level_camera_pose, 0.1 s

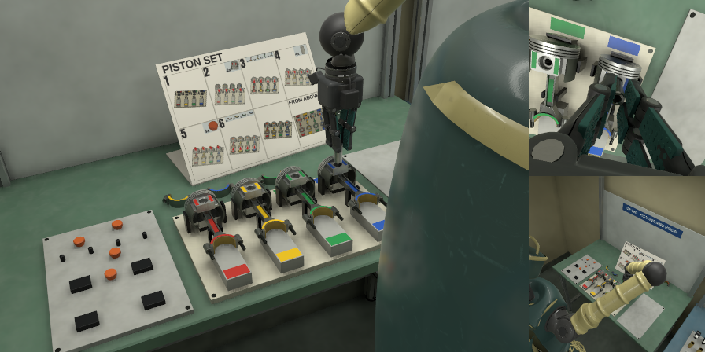R 135 545 1021, 0 100 0, 92 0 38, 13. Base. Camera 675, -3 52 85, 100 5 0
R534636505500600500592500538013 B500500500

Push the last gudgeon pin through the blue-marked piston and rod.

R533638505500600500592500538000
